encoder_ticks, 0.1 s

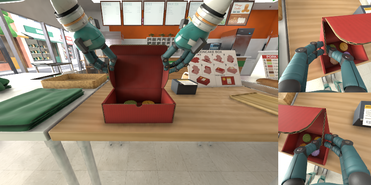R joints 83 62 -64 112 -118 64 -30, 561 -114 184, 58 27 -76, 29 -95 -12, 0, tips 0 -10 145, 12 6 146, -12 5 145. L joints 73 55 -49 112 -124 75 -34, 562 114 184, 60 -24 -77, -26 -96 10, 0, tips 0 8 145, 12 -9 147, -12 -8 145. Torso joints 478. Base. Head 0 22. Camera 201 0 229, 93 0 -38, 0 -100 0
2995,2754,1321,3324,708,2771,1704,0,0,-10,145,12,6,146,-12,5,145,2877,2678,1491,3319,643,2901,1656,0,0,8,145,12,-9,147,-12,-8,145,478,0,0,2048,2049,2299

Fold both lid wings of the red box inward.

2953,2750,1327,3388,619,2770,1831,0,0,-1,140,12,-4,141,-12,1,143,2830,2670,1492,3386,560,2893,1768,0,0,-2,139,12,2,142,-12,-5,144,477,0,0,2048,2047,2299
